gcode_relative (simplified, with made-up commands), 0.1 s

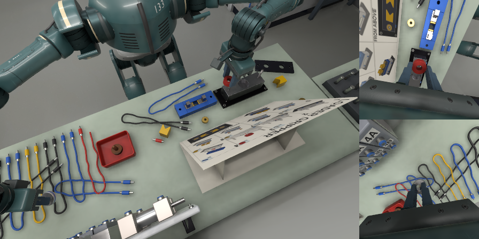R 514 -461 124, 1 1 -100, -36 -93 -1, 13. L 381 200 147, 0 0 -100, -100 0 0, 34. Base. Camera 674 -90 667, -39 13 -91, 39 92 -4

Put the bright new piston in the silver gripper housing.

T1 G91 G1 X0.0 Y0.0 Z0.0 A0.0 B0.0 C0.0 S0.4
T2 G91 G1 X0.0 Y0.0 Z0.0 A0.0 B0.0 C0.0 S0.4
M100 (base) 0.2 -2.3 0.0
